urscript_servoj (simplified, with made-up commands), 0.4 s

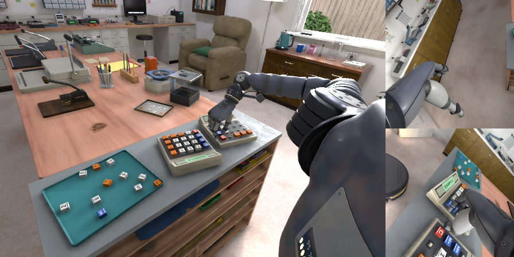R joints 103 122 -110 99 118 -73 -79, 250 -560 75, -1 -1 -100, 65 76 -1, 14, tips 15 26 124, 16 66 125, 6 44 74, -10 40 66, -22 39 59. L joints 88 51 -61 120 68 -99 61, 503 196 294, 0 0 -100, -100 0 0, 96, tips 15 12 123, 21 -106 124, 4 -106 125, -13 -107 122, -28 -104 102. Torso joints 616. Base. Camera 255 123 534, 13 -83 -55, -98 -19 6
right: servoj([1.8064, 2.1303, -1.9172, 1.7193, 2.0547, -1.2786, -1.3822])
right: rq_move(219)
right: set_thumb([0.015, 0.026, 0.124])
right: set_index([0.016, 0.066, 0.125])
right: set_middle([0.006, 0.044, 0.074])
right: set_ring([-0.010, 0.040, 0.066])
right: set_little([-0.022, 0.039, 0.059])
left: servoj([1.5347, 0.8973, -1.0665, 2.0960, 1.1892, -1.7193, 1.0632])
left: rq_move(0)
left: set_thumb([0.015, 0.012, 0.123])
left: set_index([0.021, -0.106, 0.124])
left: set_middle([0.004, -0.106, 0.125])
left: set_ring([-0.013, -0.107, 0.122])
left: set_little([-0.028, -0.104, 0.102])
set_torso([0.616])
set_base([0.000, 0.000, 0.0000])

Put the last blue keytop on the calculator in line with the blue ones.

right: servoj([1.8397, 1.9258, -2.0143, 1.8128, 2.0769, -1.2594, -1.4134])
right: rq_move(218)
right: set_thumb([0.015, 0.026, 0.125])
right: set_index([0.015, 0.067, 0.126])
right: set_middle([0.006, 0.044, 0.075])
right: set_ring([-0.010, 0.040, 0.067])
right: set_little([-0.021, 0.039, 0.058])
left: servoj([1.5317, 0.8989, -1.0675, 2.0964, 1.1875, -1.7163, 1.0626])
set_torso([0.617])
set_base([0.000, 0.000, -0.0002])
